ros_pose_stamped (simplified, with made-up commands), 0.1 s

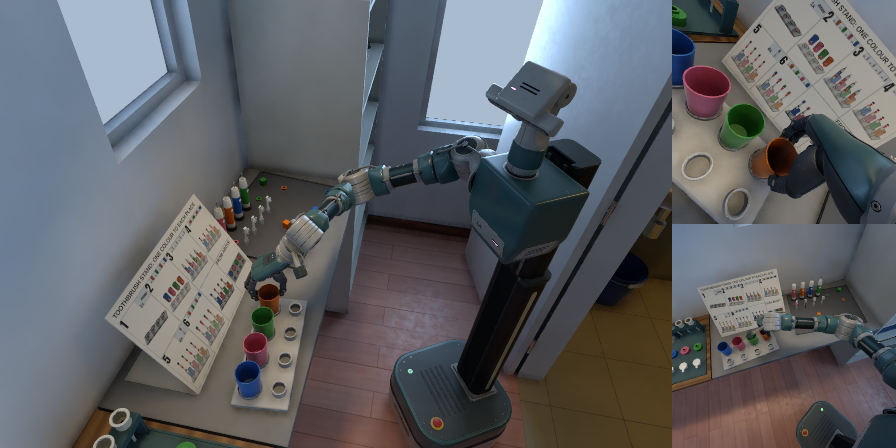R 654 -115 83, 0 0 -100, 98 -20 0, 48, tips 15 14 124, 24 78 125, 6 76 125, -10 43 56, -22 42 51. Base. Camera 749 643 1002, -26 -70 -66, -94 33 2
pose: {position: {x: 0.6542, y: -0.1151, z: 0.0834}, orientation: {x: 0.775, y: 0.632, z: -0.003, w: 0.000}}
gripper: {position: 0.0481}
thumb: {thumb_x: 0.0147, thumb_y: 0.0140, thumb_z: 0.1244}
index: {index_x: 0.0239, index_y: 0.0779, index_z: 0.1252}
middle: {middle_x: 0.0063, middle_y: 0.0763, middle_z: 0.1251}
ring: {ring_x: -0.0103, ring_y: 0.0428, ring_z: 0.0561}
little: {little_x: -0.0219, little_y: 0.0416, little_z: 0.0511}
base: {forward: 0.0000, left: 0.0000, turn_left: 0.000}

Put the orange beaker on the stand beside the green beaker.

pose: {position: {x: 0.6542, y: -0.1150, z: 0.0836}, orientation: {x: 0.775, y: 0.632, z: -0.003, w: 0.000}}
gripper: {position: 0.0345}
thumb: {thumb_x: 0.0147, thumb_y: 0.0150, thumb_z: 0.1244}
index: {index_x: 0.0239, index_y: 0.0769, index_z: 0.1252}
middle: {middle_x: 0.0063, middle_y: 0.0752, middle_z: 0.1251}
ring: {ring_x: -0.0104, ring_y: 0.0431, ring_z: 0.0561}
little: {little_x: -0.0214, little_y: 0.0416, little_z: 0.0510}
base: {forward: 0.0000, left: 0.0003, turn_left: 0.000}
